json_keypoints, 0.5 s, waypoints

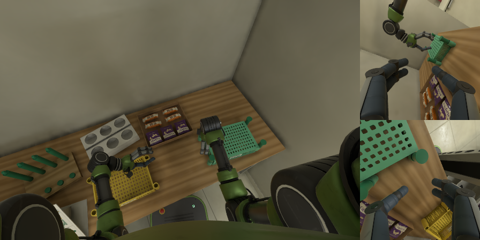R 400 -180 170, -35 8 -93, -91 20 36, 48, tips 0 -33 145, 12 32 147, -12 32 146. L 377 101 230, 23 -97 -4, -33 -4 -94, 48, tips 0 33 145, 12 -32 147, -12 -32 146. Base. Camera 99 -5 1021, 50 -7 -86, -14 -99 0
{"right": {"points": [442.0, -189.4, 282.0, 430.9, -186.7, 157.8, 369.3, -173.2, 182.0], "thumb": [0.0, -32.9, 145.0], "index": [11.5, 31.9, 146.5], "middle": [-11.5, 31.7, 146.4]}, "left": {"points": [349.7, 217.5, 234.5, 365.9, 99.4, 197.9, 388.2, 102.1, 261.8], "thumb": [0.0, 33.0, 145.2], "index": [11.5, -31.6, 146.8], "middle": [-11.5, -31.8, 146.3]}, "base": [0.0, 0.0, 0.000]}

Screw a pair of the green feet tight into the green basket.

{"right": {"points": [442.2, -192.2, 281.5, 431.0, -189.2, 157.4, 369.4, -175.7, 181.6], "thumb": [0.0, -33.1, 144.9], "index": [11.5, 32.3, 146.5], "middle": [-11.5, 32.0, 146.3]}, "left": {"points": [349.8, 214.8, 235.1, 366.0, 96.8, 198.1, 388.5, 99.3, 262.3], "thumb": [0.0, 33.6, 145.2], "index": [11.5, -31.9, 146.8]}, "base": [1.5, -82.7, 0.000]}
